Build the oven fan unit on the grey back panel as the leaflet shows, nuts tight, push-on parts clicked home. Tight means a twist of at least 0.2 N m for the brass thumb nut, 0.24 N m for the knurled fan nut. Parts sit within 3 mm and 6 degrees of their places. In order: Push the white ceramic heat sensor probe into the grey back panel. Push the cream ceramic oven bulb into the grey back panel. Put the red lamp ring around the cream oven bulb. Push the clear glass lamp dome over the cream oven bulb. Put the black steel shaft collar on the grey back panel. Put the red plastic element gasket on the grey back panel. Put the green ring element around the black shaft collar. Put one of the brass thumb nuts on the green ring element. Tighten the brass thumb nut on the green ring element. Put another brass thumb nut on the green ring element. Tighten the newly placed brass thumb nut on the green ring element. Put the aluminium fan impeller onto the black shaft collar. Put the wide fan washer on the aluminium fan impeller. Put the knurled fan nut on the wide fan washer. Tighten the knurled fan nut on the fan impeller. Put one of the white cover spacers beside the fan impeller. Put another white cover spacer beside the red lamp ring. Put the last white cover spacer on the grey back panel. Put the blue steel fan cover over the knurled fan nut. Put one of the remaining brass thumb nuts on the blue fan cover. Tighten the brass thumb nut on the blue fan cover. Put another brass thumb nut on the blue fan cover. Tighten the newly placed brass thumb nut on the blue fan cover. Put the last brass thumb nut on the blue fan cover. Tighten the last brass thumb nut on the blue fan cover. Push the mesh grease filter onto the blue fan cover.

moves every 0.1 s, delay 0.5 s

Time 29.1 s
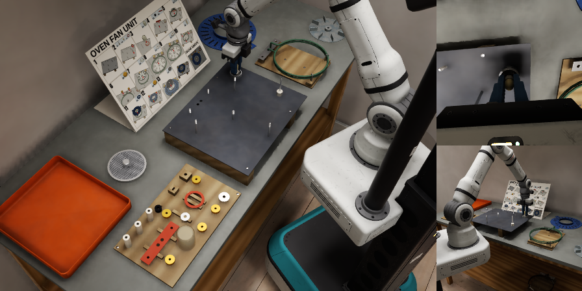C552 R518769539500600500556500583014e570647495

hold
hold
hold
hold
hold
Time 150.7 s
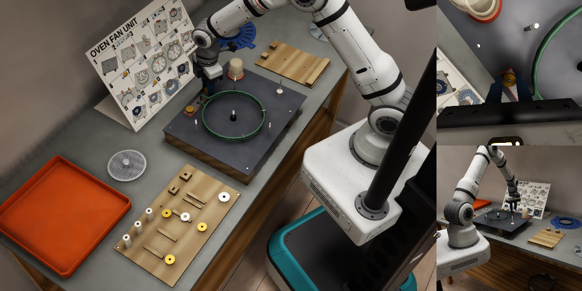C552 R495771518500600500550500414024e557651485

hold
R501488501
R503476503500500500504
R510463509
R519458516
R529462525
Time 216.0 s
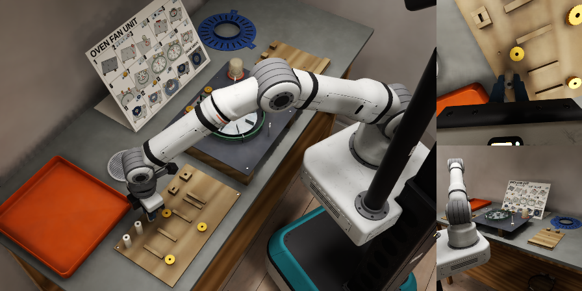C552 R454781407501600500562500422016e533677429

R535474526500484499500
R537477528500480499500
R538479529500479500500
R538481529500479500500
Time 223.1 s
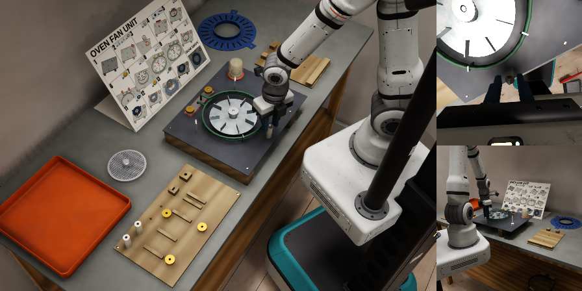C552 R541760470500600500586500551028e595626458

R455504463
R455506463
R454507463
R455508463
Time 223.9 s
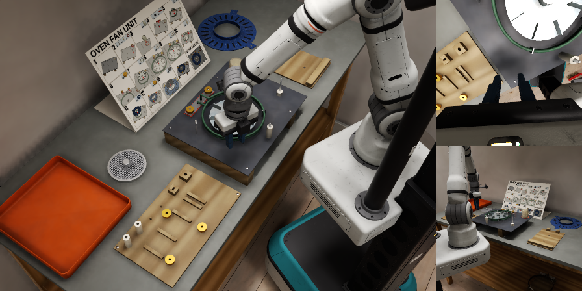C552 R510756446500600500586500551031e577632450

R455512464
R455512463
R455512463
R455512464
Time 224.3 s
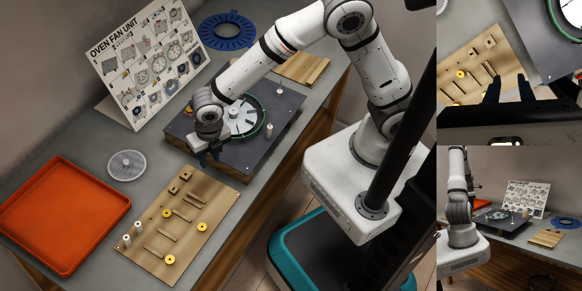C552 R489760430500600500586500551031e562641443

R456513464
R457513465
R460513468
R464511472
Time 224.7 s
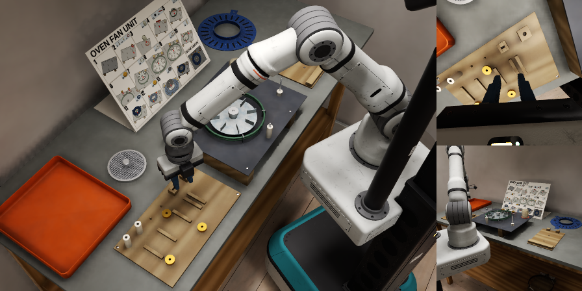C552 R473764418500600500586500551031e548654436

R473509479
R482506485
R491503493
hold
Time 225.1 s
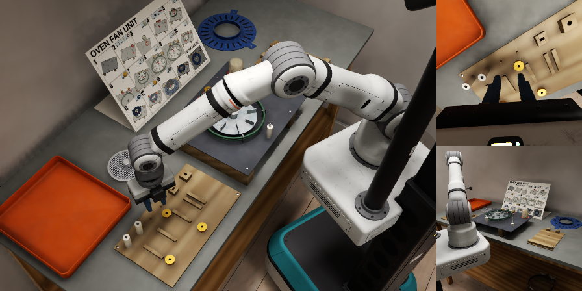C552 R456770404501600500586499551031e537671428

hold
hold
R500509500
R500518500
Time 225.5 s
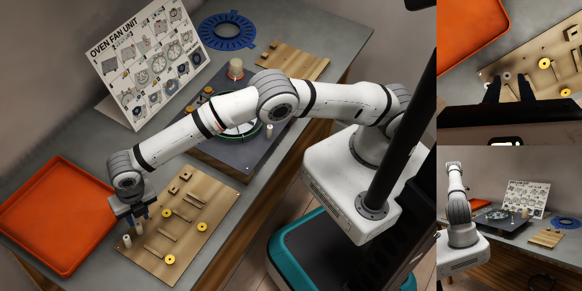C552 R448772398500600500586500551031e531682425

R500523500
R499519500
R500511501
R500505501
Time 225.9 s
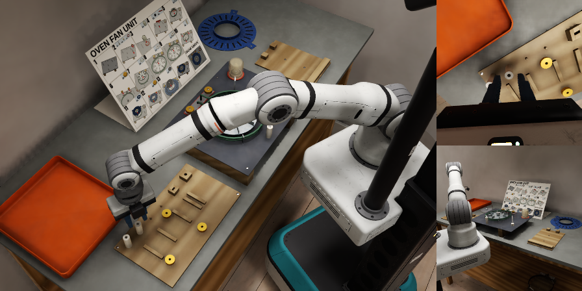C552 R448773398500600500586500551031e531683425

hold
R500499500500500500469
hold
hold
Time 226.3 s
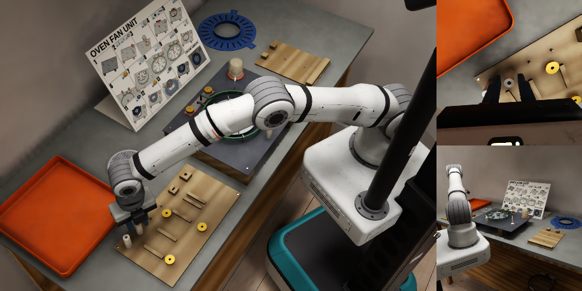C552 R448781398500600500586500551031e529686424

hold
hold
hold
hold
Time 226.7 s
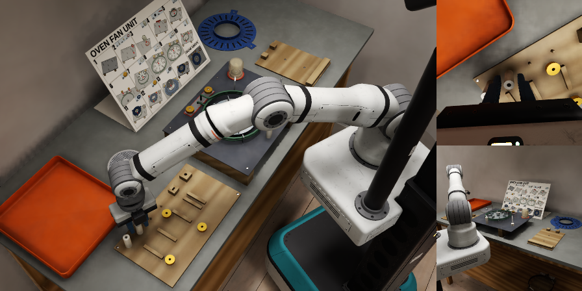C552 R448781398500600500586500551021e529686424

hold
R501490500
R502479503
R507468513
R514464526
R520464538500502500500
R524467545500503500500
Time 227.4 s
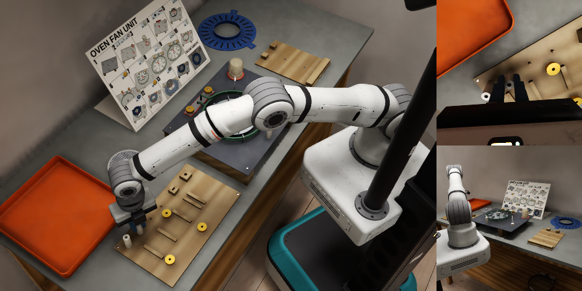C552 R448779398500600500586500551016e530686424

R526473549501503499500
R527476550501503499500
R528479551500504499500
R528481552500504500500
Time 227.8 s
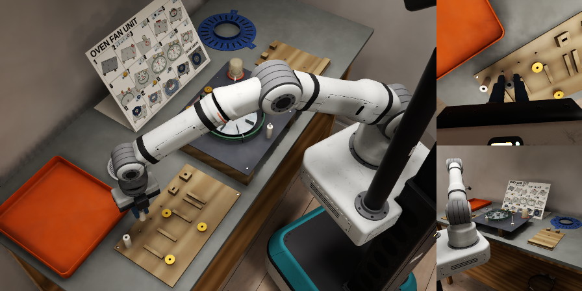C552 R452767406499600499586501550016e536672430

R529483553500503499500
R529484553501503499500
R529485554501504499500
R528486554501504500500
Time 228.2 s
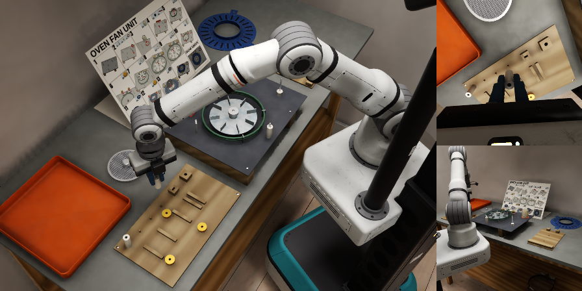C552 R463757426500600500589501546016e546656440

R528488554500503500500
R528489553500503500500
R529490554500503499500
R529490554501504499500
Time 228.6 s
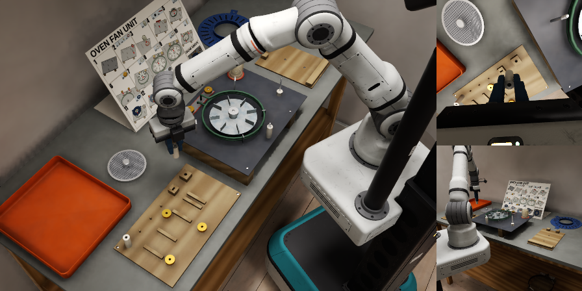C552 R475750447500600500591500542016e556645450

R529491554501504500500
R529493554501504500500
R529494554500503500500
R529495554500503499500
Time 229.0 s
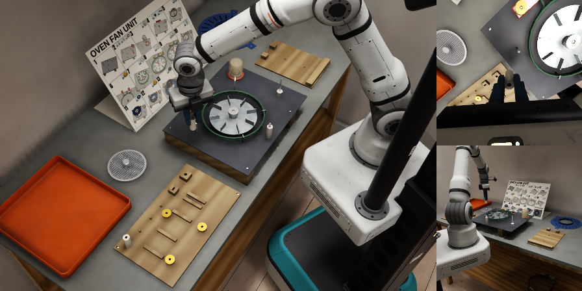C552 R487746468500600499593501538016e566638459

R529496554501503499500
R529498554501504499500
R526500550
R523502544500503500500
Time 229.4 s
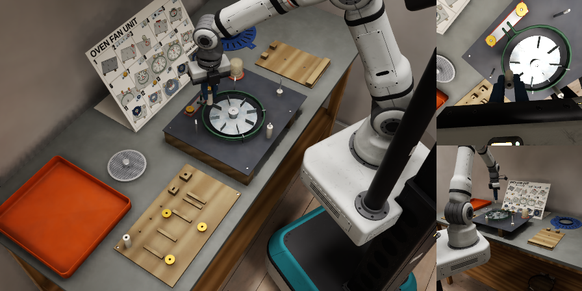C552 R499743490499600500594501533016e575634466

R517504533
R512505523
R506504512
hold
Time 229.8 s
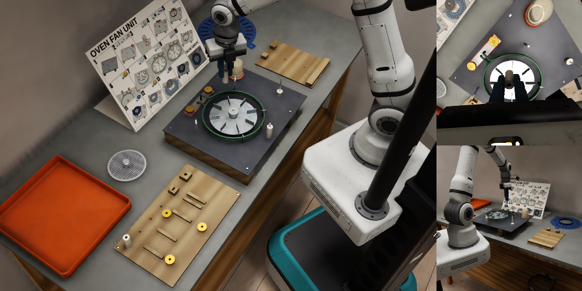C552 R512742513500600500596500528016e580633473

hold
hold
hold
R500507500
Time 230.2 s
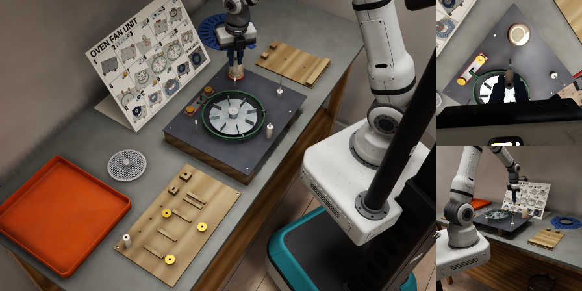C552 R517744521500600500596500527016e581634477

R500514500
R500518500
R500516500
R501512499
R500508499
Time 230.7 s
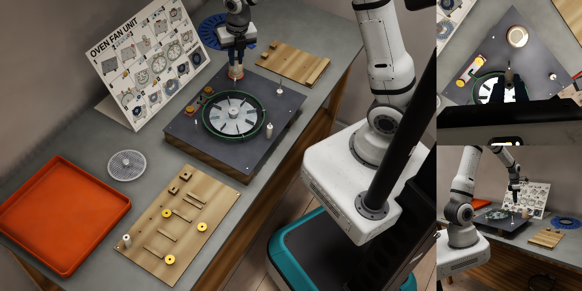C552 R517744521500600500596500527016e581634478

R500506500
R500506500
R501507500
R500509500
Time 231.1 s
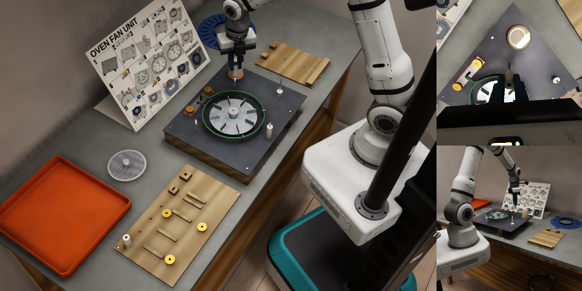C552 R517750521500600500596500527016e578636479

R500513500
R500518500
R500521500
R500522500
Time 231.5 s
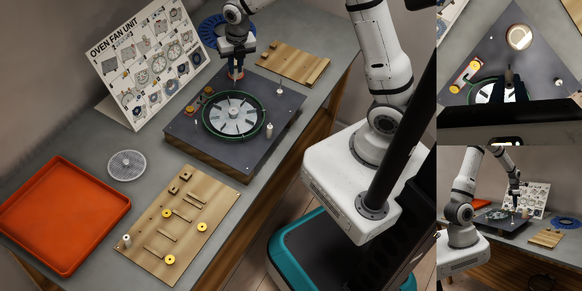C552 R517753521500600500596500527016e577637480

R500518500
R501513499
R500507500
R500505500
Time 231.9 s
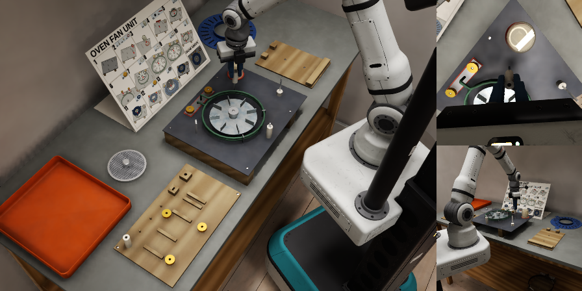C552 R517759521500600500596500527016e574639482

hold
hold
hold
R500500500500500500512
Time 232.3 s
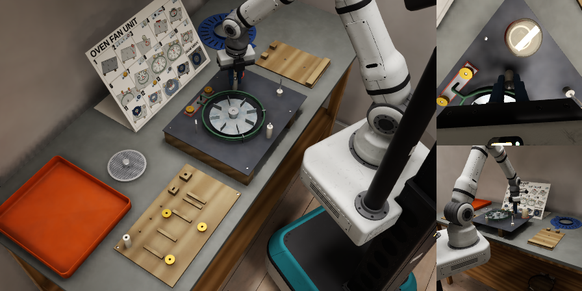C552 R517766521500600500596500527016e571641484

hold
hold
hold
hold
hold
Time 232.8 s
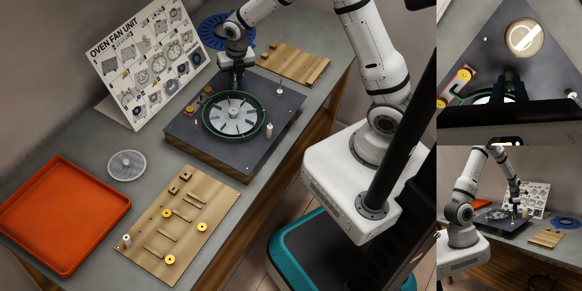C552 R517767521500600500596500527016e571642485

hold
hold
R500489500
R500478498
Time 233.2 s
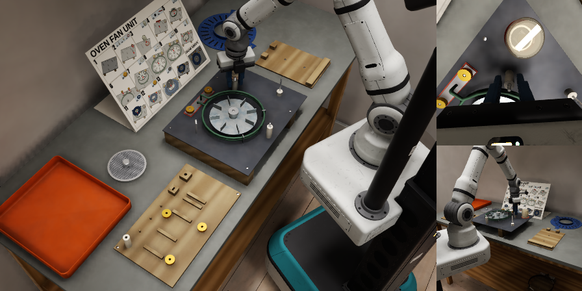C552 R517767521500600500596500527028e571642485

R497471493
R493473485500500500503
R484478472500498500500
R478483460501496500500
R474489451501492500500
R473493449501488500500
R472496449501486501500
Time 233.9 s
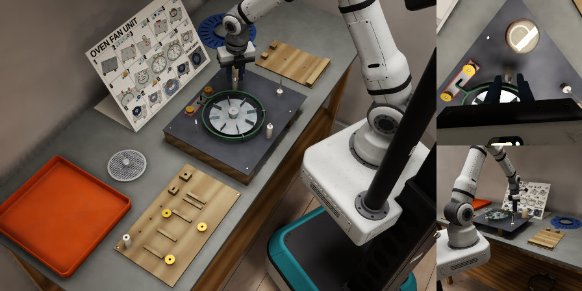C552 R516759519500600500596500527028e575638480

R472497449501485501500
R472498449500485501500
R472499449500485501500
R472501449500485501500
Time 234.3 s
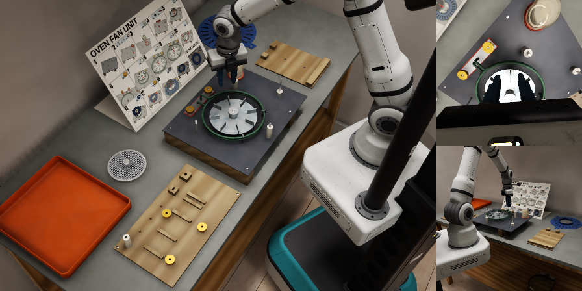C552 R507753503500600501594500534031e573636471

R472502448501485501500
R472503448501486501500
R472503449501486501500
R472504449500485501500
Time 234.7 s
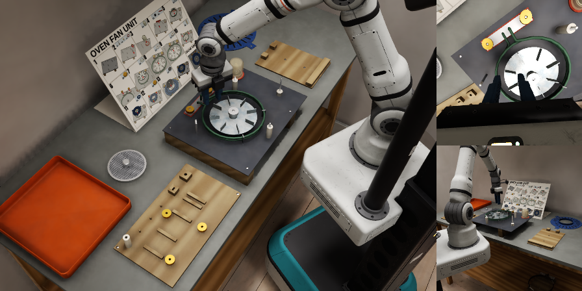C552 R495751483499600503585500553031e568638463

R472505449500485501500
R472506449500485501500
R472507449500485502500
R472508449500485502500
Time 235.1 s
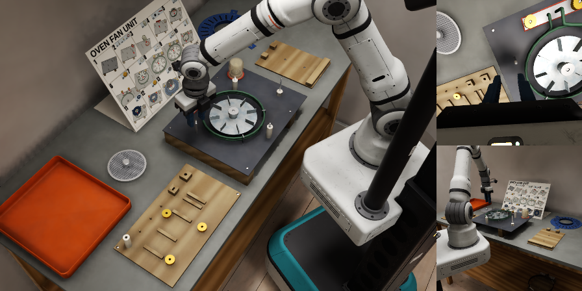C552 R482752460497600504571499571031e561641455

R472508449500486502500
R472509449500486501500
R472511449500485501500
R472513449500485502500
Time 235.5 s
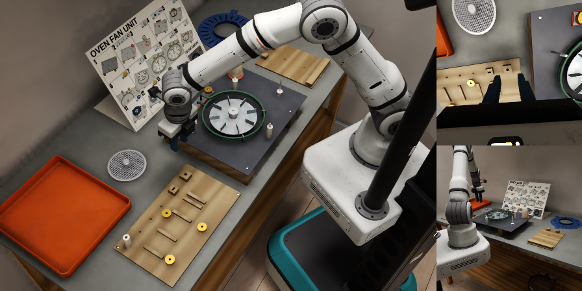C552 R470755440495600504554499584031e553648446

R473514450500485502500
R473515450500486502500
R474517452500486501500
R476519456500487501500
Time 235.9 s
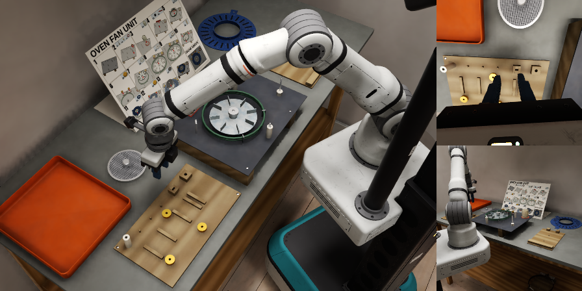C552 R460758422493600503539500592031e544658436

R480520464499488501500
R486517474499492501500
R491513483
R495507491
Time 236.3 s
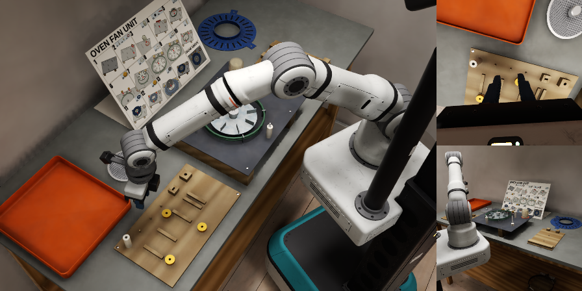C552 R448765400491600502517499599031e536673426

R498503497500500500500
hold
hold
hold
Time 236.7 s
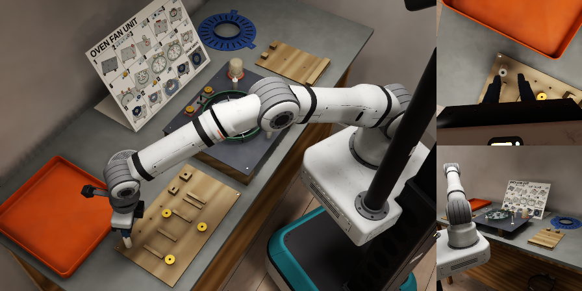C552 R441771389490600501506500600031e531687420

R500509500
R500518500
R501523500
R500518500
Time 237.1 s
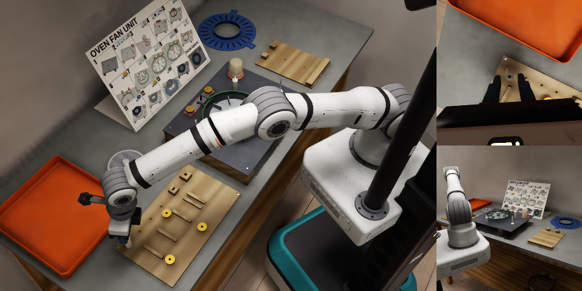C552 R441772388490600501505500600031e530689419

R500511501
hold
hold
R500499500500500500469
hold
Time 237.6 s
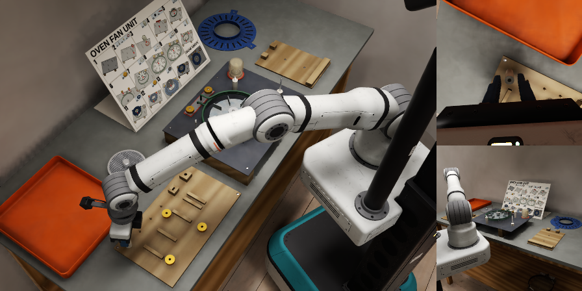C552 R441780388490600501505500600031e529692419

hold
hold
hold
hold
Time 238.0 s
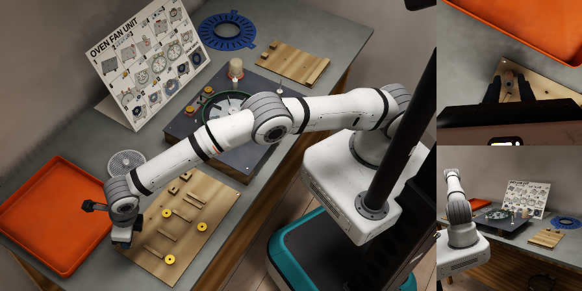C552 R441781388490600501505500600031e529692419

hold
hold
R501490500
R502480503
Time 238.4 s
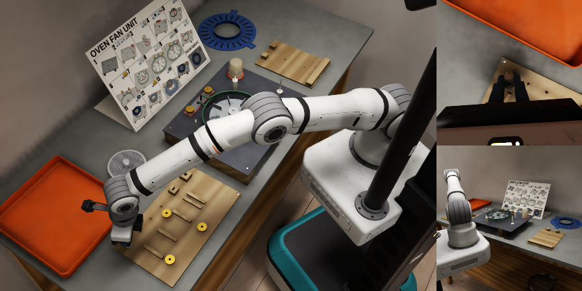C552 R441781388490600501505500600016e529693419

R507471513
R513469526
R518468537500499500500
R522470544500498500500
R523474547500498499500
R524476549500498499500
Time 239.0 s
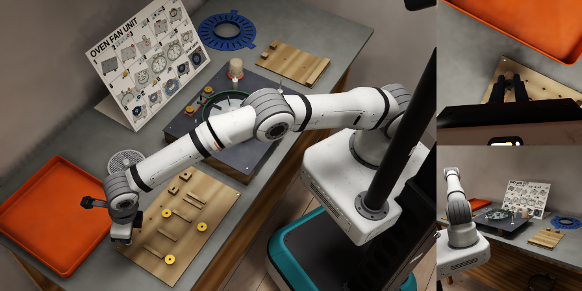C552 R442775389490599501505500600016e531687420

R524478549500498499500
R525480550501497500500
R524481550
R524482550501498500500
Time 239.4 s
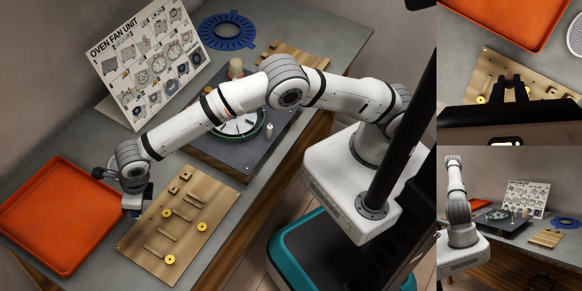C552 R450763406490599500503500600016e538668430

R524483550500498499500
R525484551500497499500
R525485551
R526486551500498500500
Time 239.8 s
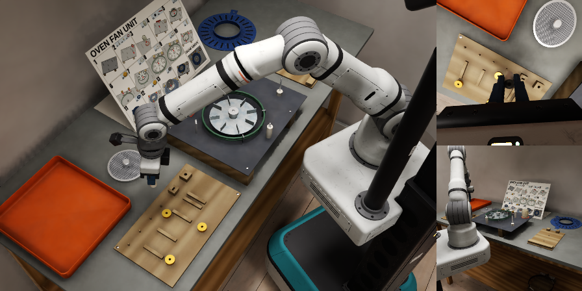C552 R460755425490599500500500600016e548653440

R526488551500498500500
R525489551501497500500
R523492547
R520495541501498499500
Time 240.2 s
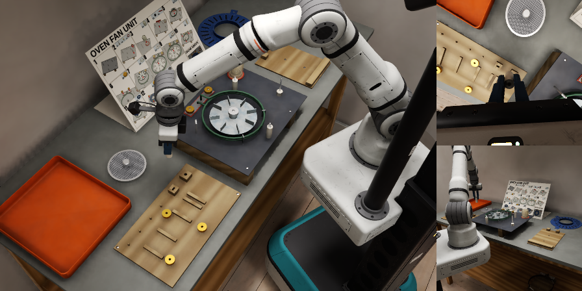C552 R472747448490599499497500600016e557644450

R515499531
R510501521
R505501510500500500500
R502500504
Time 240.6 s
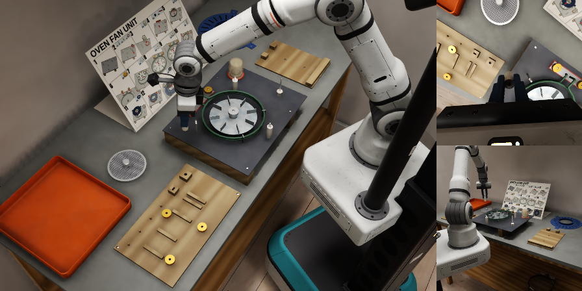C552 R482744467489599499493500600016e567638457

hold
hold
hold
R500507499
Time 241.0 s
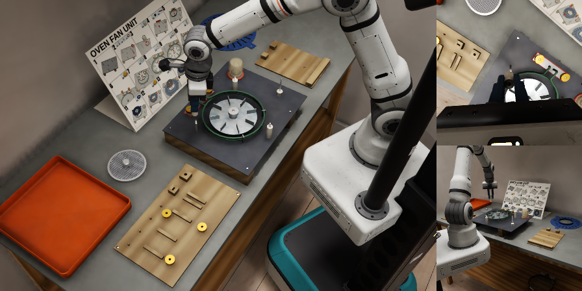C552 R485744475490600499492500600016e569637461

R500514499
R500518500
R500515500
R500511500
R500508500
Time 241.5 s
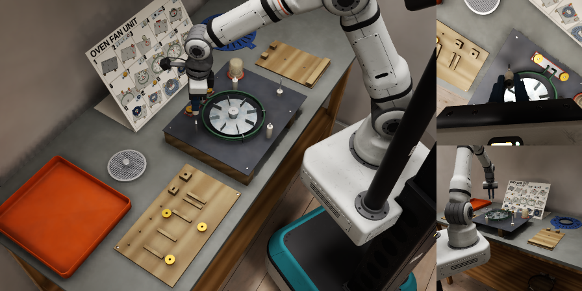C552 R485744475490600499492500600016e569637461

R500506500
R500506500
R500507500
R500510500
